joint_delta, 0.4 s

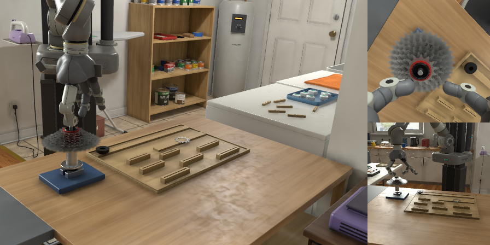R joints 18 34 26 100 -34 59 -159, 612 20 171, -1 1 -100, -93 36 1, 44, tips 0 -35 158, 30 115 165, 0 33 160, -30 115 165. Torso joints 786. Base. Camera 1655 -3 529, -91 27 -32, 26 96 7

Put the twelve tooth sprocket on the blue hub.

R448459549581492465506501t500500500i500509494m500501500r500510492 B500500500
